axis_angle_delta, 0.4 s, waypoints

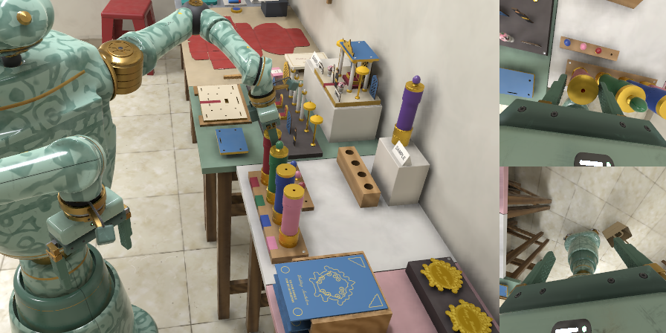R 434 -96 284, 0 0 -100, 0 -100 0, 110. L 318 527 172, 16 20 -97, 78 -62 0, 58. Base. Camera 990 -367 941, -51 60 -61, 75 66 4

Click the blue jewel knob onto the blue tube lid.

right position: 0.0 0.0 0.0
left position: 0.0 0.4 3.9; rotation: -0.63 0.78 -0.01 1.6; gripper: 5.3
